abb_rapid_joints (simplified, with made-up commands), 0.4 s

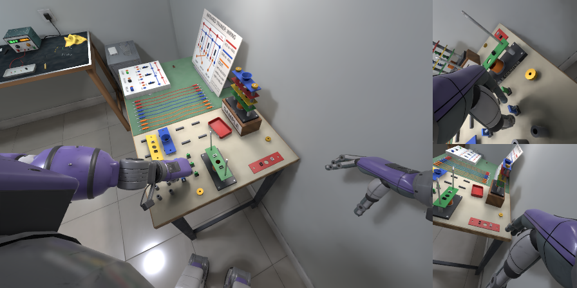R joints 17 93 -31 133 67 -32 28, 328 -249 200, -8 16 -98, 91 42 0, 96, tips 15 -12 123, 21 106 124, 4 106 125, -13 107 122. L joints 33 70 -74 124 5 -35 33, 305 209 36, 20 17 -97, -66 75 0, 14, tips 15 -26 124, 15 -67 126, 6 -44 74, -10 -40 66. Torso joints 523. Base. Camera 93 20 605, 56 16 -82, 27 -96 0
T_ROB_R: MoveAbsJ [17.2,92.8,-30.9,132.8,66.7,-32.3,28.1], v10, fine, tool0;
T_ROB_R: g_MoveTo 96.0;
T_ROB_R: Set_thumb [15.0,-12.1,123.1];
T_ROB_R: Set_index [21.1,105.7,124.2];
T_ROB_R: Set_middle [4.0,106.3,125.3];
T_ROB_R: Set_ring [-12.5,106.7,121.6];
T_ROB_L: MoveAbsJ [33.1,70.1,-73.9,123.9,5.1,-34.7,33.1], v10, fine, tool0;
T_ROB_L: g_MoveTo 14.4;
T_ROB_L: Set_thumb [14.7,-26.1,124.1];
T_ROB_L: Set_index [14.9,-67.3,125.5];
T_ROB_L: Set_middle [6.5,-43.7,74.0];
T_ROB_L: Set_ring [-9.9,-40.3,65.9];
Set_torso [522.7];
Set_base [0.0,0.0,0.0];

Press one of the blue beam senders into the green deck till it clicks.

T_ROB_R: MoveAbsJ [17.2,92.7,-30.9,132.7,66.7,-32.4,28.0], v10, fine, tool0;
T_ROB_R: Set_thumb [14.9,-12.0,123.1];
T_ROB_R: Set_index [21.1,105.6,124.3];
T_ROB_R: Set_ring [-12.6,106.7,121.6];
T_ROB_L: MoveAbsJ [34.1,69.5,-75.7,122.7,3.8,-34.1,34.4], v20, fine, tool0;
T_ROB_L: g_MoveTo 14.0;
T_ROB_L: Set_thumb [14.5,-25.9,124.1];
T_ROB_L: Set_index [14.7,-67.6,124.9];
T_ROB_L: Set_middle [6.4,-44.2,74.0];
T_ROB_L: Set_ring [-10.1,-40.3,66.6];
Set_base [-0.1,0.0,0.0];
